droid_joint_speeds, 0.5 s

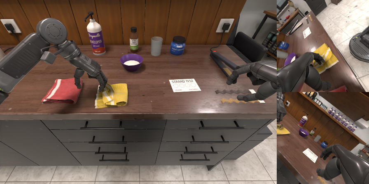R joints 140 96 -110 141 71 -56 38, 403 -290 1072, 42 12 -90, 87 24 43, 35, tips 15 22 124, 24 72 125, 6 72 126, -10 40 66, -21 39 60. L joints 83 39 -57 84 93 -95 -40, 518 193 977, -2 22 -98, -11 97 22, 66, tips 15 -6 124, 24 -87 125, 6 -88 125, -10 -40 66, -21 -39 60. Torso joints 240. Base. Head 0 39. Camera 122 -1 1332, 72 0 -70, 0 -100 0

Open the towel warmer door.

[0.01, -0.05, 0.04, 0.03, 0.05, -0.01, 0.04, 0.63, 0.000, 0.000, 0.000, 0.000, 0.000, 0.000, 0.000, 0.000, 0.000, 0.000, 0.000, 0.000, 0.000, 0.000, 0.000, -0.10, 0.28, 0.24, 0.33, 0.10, 0.27, 0.48, 0.31, 0.000, 0.000, 0.000, 0.000, 0.000, 0.000, 0.000, 0.000, 0.000, 0.000, 0.000, 0.000, 0.000, 0.000, 0.000, 0.000, 0.000, 0.000, 0.000, 0.00, 0.00]
